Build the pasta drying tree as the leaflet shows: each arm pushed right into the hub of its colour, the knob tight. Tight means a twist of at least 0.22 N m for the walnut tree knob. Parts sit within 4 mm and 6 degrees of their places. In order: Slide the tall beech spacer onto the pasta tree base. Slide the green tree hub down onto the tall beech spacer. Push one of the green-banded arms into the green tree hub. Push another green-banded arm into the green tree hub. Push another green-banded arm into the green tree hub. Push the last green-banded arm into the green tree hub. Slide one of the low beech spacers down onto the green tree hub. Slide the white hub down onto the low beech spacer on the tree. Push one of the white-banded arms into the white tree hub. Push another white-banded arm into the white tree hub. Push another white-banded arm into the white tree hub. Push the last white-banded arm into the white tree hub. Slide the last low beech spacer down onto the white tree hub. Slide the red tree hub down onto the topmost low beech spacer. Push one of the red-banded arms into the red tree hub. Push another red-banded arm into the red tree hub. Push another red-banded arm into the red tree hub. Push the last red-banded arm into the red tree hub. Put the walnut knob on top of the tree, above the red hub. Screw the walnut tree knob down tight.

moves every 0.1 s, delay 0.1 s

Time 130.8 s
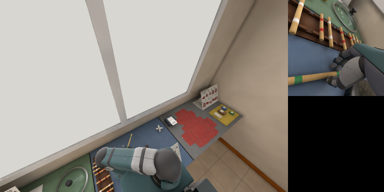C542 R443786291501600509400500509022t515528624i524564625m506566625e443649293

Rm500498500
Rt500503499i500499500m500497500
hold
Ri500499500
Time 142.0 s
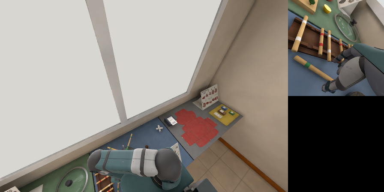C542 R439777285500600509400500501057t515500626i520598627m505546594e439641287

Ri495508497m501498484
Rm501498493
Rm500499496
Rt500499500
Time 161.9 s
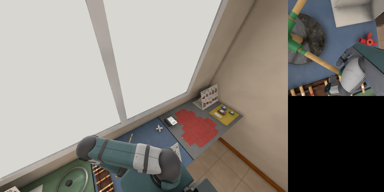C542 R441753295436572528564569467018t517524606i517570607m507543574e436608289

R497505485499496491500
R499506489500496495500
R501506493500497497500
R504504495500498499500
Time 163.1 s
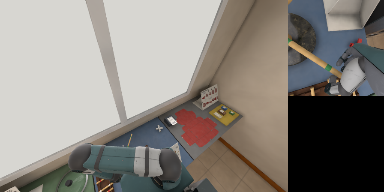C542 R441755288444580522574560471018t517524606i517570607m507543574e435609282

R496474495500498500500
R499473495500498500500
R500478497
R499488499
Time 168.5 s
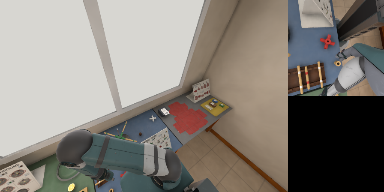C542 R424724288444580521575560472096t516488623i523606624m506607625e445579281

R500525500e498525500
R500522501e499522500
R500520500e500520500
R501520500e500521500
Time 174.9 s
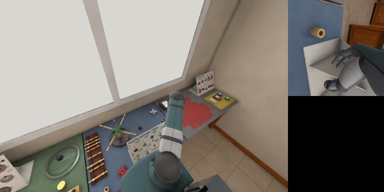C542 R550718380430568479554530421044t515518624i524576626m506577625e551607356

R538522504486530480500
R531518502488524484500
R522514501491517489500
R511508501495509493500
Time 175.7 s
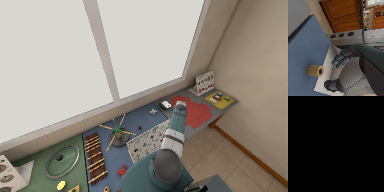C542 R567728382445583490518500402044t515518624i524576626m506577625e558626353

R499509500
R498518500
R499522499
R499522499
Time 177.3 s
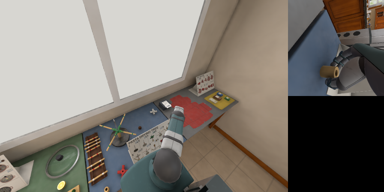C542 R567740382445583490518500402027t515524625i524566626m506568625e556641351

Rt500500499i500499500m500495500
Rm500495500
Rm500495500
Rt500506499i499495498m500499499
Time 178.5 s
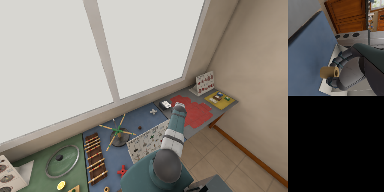C542 R562732382442581491528509405022t514526624i525563626m506562624e554619355

R459473498519470512500
R458475498519469512500
R459476498518468511500
R460477497517467511500
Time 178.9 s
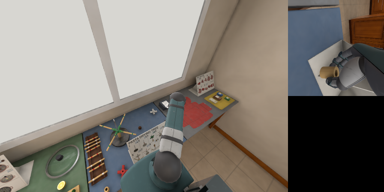C542 R545721382434574486560540431022t515526624i525563626m506562624e544595356

R461476497517466510500
R461476497517466509500
R462476497516466508500
R462475496515465507500
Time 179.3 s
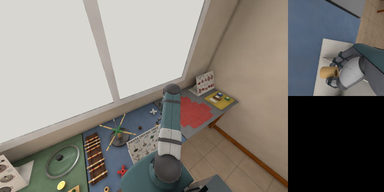C542 R528711380435570471576561478022t515526624i525563626m506562624e531578352

R463475496515465506500
R463474496514464506500
R463474496514464505500
R464473496513464504500
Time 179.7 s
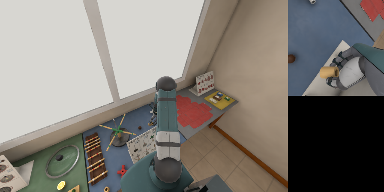C542 R512701378448573455568567530022t515526624i525563626m506562624e520564344

R464472495513464503500
R463472495513464502500
R462472494514464502500
R462471494514464501500
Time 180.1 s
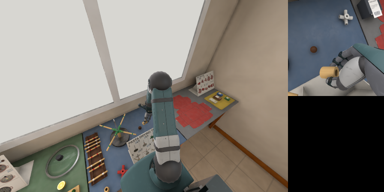C542 R498690376471581449538559571022t515526624i525563626m506562624e511554333

R461471493514464500500i498489497m500495499
R461471492514464500500
R460471492514464499500
R459471492515465499500
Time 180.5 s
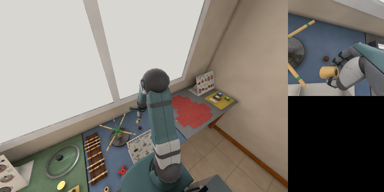C542 R484678374496591458494541591022t515526624i525563626m506562625e506545320

R459473491515465499500
R459474489516465498500
R459475489516465498500
R459476489517466497500
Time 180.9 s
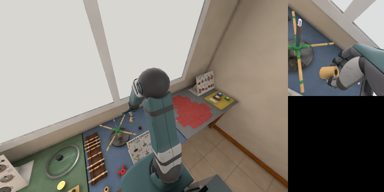C542 R468667371514597483450522584021t515526624i525563626m506562625e504540308

R459479489518466497500
R458482488519467497500
R458485488520468497500
R458489487522468497500
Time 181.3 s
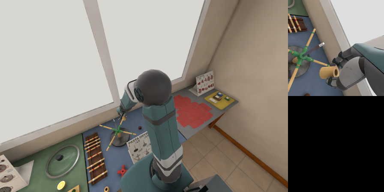C542 R452658369520596518416507554021t515526624i525563626m506562625e502537301

R459494487522470497500
R465498489519476498500
R473502492515482499500
R485502495508490499500
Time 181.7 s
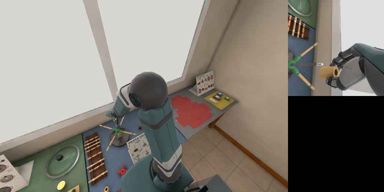C542 R437655366510586551402501519021t515526624i525563626m506562625e498538300

hold
hold
R500500499500500501500
hold
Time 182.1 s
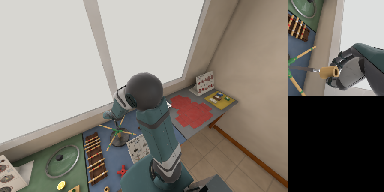C542 R435656366508583555401501513021t515526624i525563626m506562625e497538300

hold
R499505502494507505500
R499511504490513509500
R500516504492511507500
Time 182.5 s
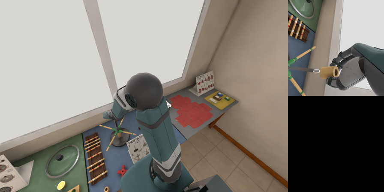C542 R434657366507586551402497520021t515526624i525563626m506562625e495539302

R500518502496505503500
R500518500499501500500
R500520500501498499500
R500528500504494495500
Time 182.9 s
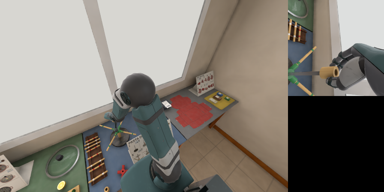C542 R434665366507589545404494527021t515526624i525563626m506562625e491543307

R500538499505491493500
R500547499
R500553499501497498500
R500553499
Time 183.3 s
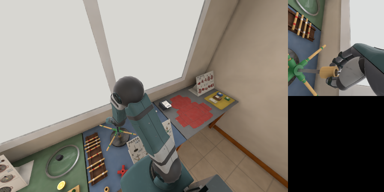C542 R434681366509586550402500518021t515526624i525564626m506562625e480554317

R501548499
R501537499
R501524499t503516496i497488496
R501512499500500500500
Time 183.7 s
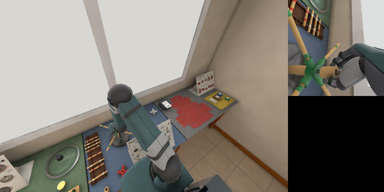C542 R434699366509586551402500518021t515526624i525564626m506562625e472566325

hold
hold
hold
Rt501508498i499494498m500498499
Rt500501500i501500500m500499500
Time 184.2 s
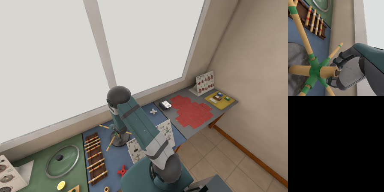C542 R434701366509586551402500518022t515526624i523564626m506562625e471567326

Rt500498500i500502500m500502500
Rt500496500i500504500m500504500
Rt500490500i500512500m500513500
Ri500512500m500514500
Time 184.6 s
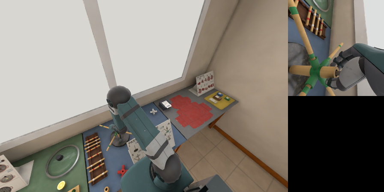C542 R434701366509586551402500518029t515523624i524567626m506565625e471567326

Rt501496500i500507500m500509500
hold
hold
hold
Ri500499499
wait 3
R498500487500498500500
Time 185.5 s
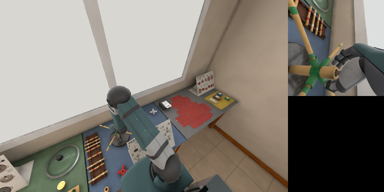C542 R434701366509586551402500518044t515517624i524576625m506577626e471567326

R498499474499496501500t500505500i500496500m501495500
R505495466497499503500
R514490468494505506500t500505500i500496500m500495500
R528489478489515509500t500504500i500496500m500494500
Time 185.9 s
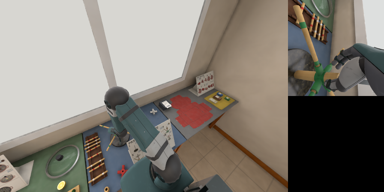C542 R435700358506587549401499515038t515520624i524573625m507573626e470565322

R540491491485524510500t500504500i500496500
R546496508482530509500t500504500i500496500
R547501522482533507500i500499500m500498499
R546506533482535506500t500507499i500498500m500496499
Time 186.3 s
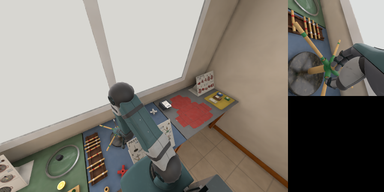C542 R451697353506596526414492550027t516525624i524568625m507567625e479559325

R546509540483536505500t500503499i500499500m500498499
R547511545484536505500t500507498i500497499m500497499
R548512548485536505500t499497501i500500501m500502501
R548513550485536506500i500500501
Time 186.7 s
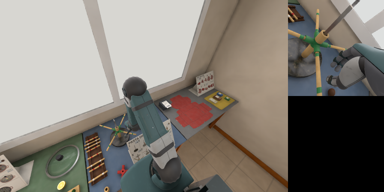C542 R469701367504600499450503586019t516531623i524566625m507564624e492561335

R548515551486536506500
R548516552486535506500
R549517552487535506500
R548517551487535506500
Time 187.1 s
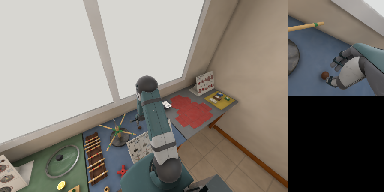C542 R486707386489597480497520598025t515527625i524566626m507566625e505568345

R548518550488535507500
R548519550489535507500
R548520548489536507500
R547522547489537507500
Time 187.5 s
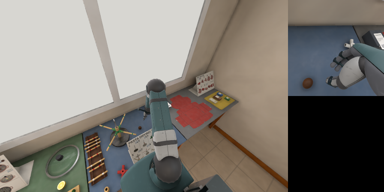C542 R501713403470592474535536586025t515527625i524566626m507567625e514576352

R546523545489537506500
R545525544489536505500
R543527543490535504500
R537526540491531503500
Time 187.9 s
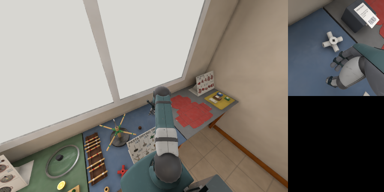C542 R521724424448583482571554545025t515527625i524566626m507567625e527601361

R531523535492525502500
R522517526494518501500
R514512517496511501500
R507505509498505500500
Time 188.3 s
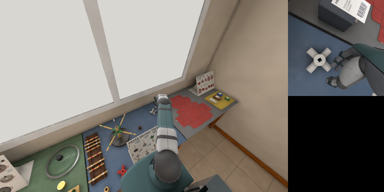C542 R532732437441580491579560513025t515527625i524566626m507567626e532626361

hold
hold
R499500500501500500500
hold
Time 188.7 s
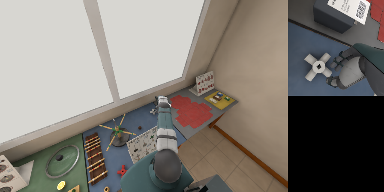C542 R534733439440580492579560510025t515527625i524566626m507567626e532628361

hold
R500509500
R499517499
R497520498500499500500
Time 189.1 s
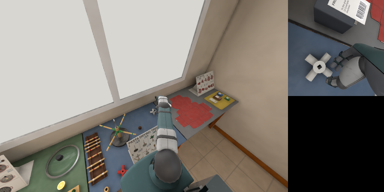C542 R533735439440580492579560511025t515527625i524566626m507567626e532632360

R495516499
R494514499500499500500
R494511499500499500500
hold
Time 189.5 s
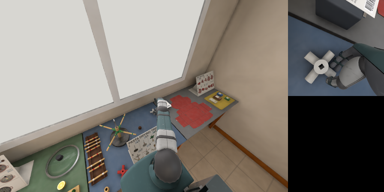C542 R531742438440580491579560512025t515527625i524566626m507567626e530640359

hold
hold
Rt500507500i500494500m500495500
hold
R499501500t500507500i500493500m500495500
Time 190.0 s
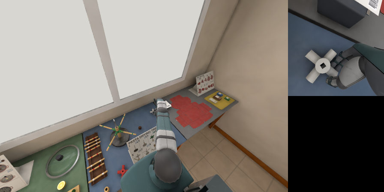C542 R531743438440580491579560512019t515529625i524564626m507563625e530641359

Rt501505499i500497499m500499500
Rt501511497i499495498m500497498
Rt502517494i498493497m499494497
Rt502518494i498491497m499492497
